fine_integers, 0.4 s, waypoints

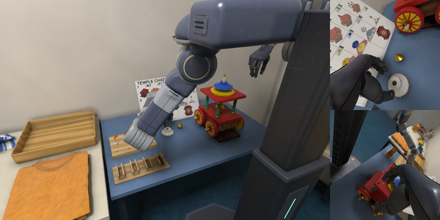R 334 -319 322, 0 0 -100, -26 97 0, 54, tips 15 12 124, 23 81 125, 6 81 126, -10 41 66, -21 39 59. L 478 142 39, 0 0 -100, -71 70 0, 48, tips 15 -16 125, 24 -78 125, 7 -79 126, -10 -40 66, -22 -39 60. Base. Camera -343 458 625, 82 -30 -49, -35 -94 -2
33422,-31877,32204,4112,-31142,-32,5414,1453,1225,12434,2338,8131,12526,608,8149,12552,-977,4059,6556,-2114,3936,5914,47764,14183,3904,12085,-28985,-16,4783,1526,-1566,12469,2370,-7833,12515,663,-7865,12555,-998,-4022,6601,-2157,-3898,5966,0,0,0

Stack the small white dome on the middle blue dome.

33378,-31904,32233,4113,-31138,-24,5440,1440,1220,12436,2335,8135,12523,605,8216,12556,-982,4066,6560,-2094,3990,5842,47849,14158,-999,12086,-28986,-12,4816,1542,-1566,12474,2368,-7873,12516,660,-7848,12579,-999,-4022,6607,-2134,-3900,5976,-2,0,2
